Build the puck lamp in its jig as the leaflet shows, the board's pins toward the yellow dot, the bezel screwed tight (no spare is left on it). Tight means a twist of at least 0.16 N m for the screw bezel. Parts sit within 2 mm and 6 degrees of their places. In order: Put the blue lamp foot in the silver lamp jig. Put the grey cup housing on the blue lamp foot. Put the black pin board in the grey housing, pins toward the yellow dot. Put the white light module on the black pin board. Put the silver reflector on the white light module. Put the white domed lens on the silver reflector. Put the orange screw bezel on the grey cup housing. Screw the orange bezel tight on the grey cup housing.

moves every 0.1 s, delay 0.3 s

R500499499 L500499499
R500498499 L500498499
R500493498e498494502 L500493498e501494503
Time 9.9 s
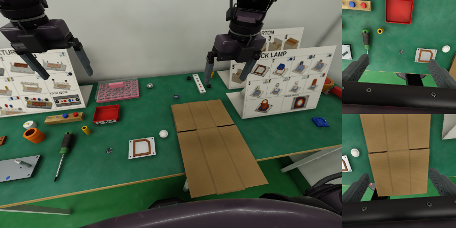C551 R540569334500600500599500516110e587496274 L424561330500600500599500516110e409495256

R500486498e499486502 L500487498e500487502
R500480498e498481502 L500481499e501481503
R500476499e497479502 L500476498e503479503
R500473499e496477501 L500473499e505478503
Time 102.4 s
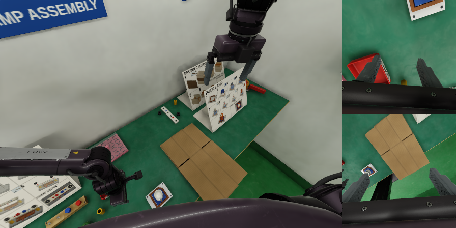C551 R540569334500600500599500516110e587496273 L442672273501600500521500402067e378566262

L446498492500521501500e485489441
L447500488500522501500
L448502485500523500500
L449503481500524500500
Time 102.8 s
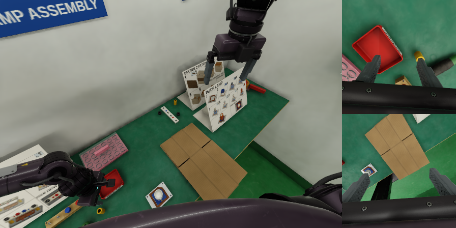C551 R540570334500600500599500516110e587496274 L415672271500600500488500401067e368561234

L451504478501526500500
L454505473501527501500
L458505468500527501500
L464505462500527501500e511493462
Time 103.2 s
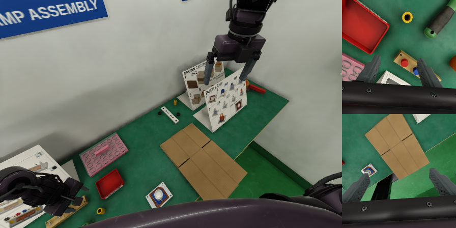C551 R540570335500600500599500516110e587496274 L395673264501600500457500410067e368557211

L470504456500527500500
L481503452500525500500
L489503448500523501500
L495505451501520501500e516487474
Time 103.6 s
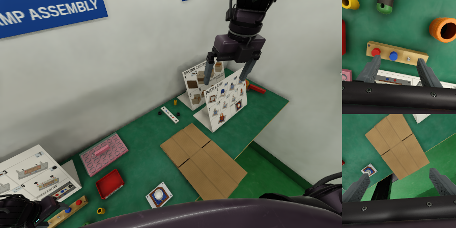C551 R540570335500600500599500516110e587496274 L379676248501600500425501434067e373554194

L498507458500516500500e512490482
L499510475500509500500
L500512490500504500500e494500509
L501508498e494502509
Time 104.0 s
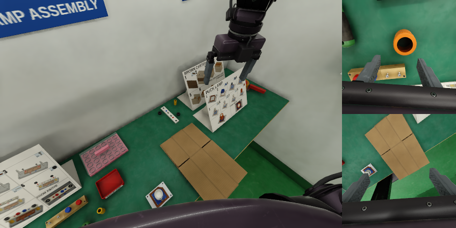C551 R540569335500600500599500516110e587496274 L375678228500600500408500460067e379547183

Le497501505
hold
hold
hold
